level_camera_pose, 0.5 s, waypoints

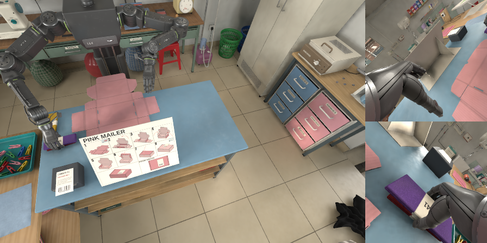R -653 944 430, 0 100 0, 42 0 -91, 51, tips 14 4 105, 18 68 106, 3 68 105, -10 67 102, -23 65 92. L -157 725 694, -1 98 -21, 2 21 98, 81, tips 13 10 103, 18 -89 104, 3 -90 105, -11 -90 102, -24 -88 86. Base. Camera 1777, 5 84 54, 100 -6 0
R337736358500600500542500409051t500500500i500500500m500500500r500500500l500500500 L461681423499598479502521598081t500500500i500500500m500500500r500500500l500500500 B500500500

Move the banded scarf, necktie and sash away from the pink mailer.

R337726358500600500542500409036t499518499i500490499m500495499r500497499l500498500
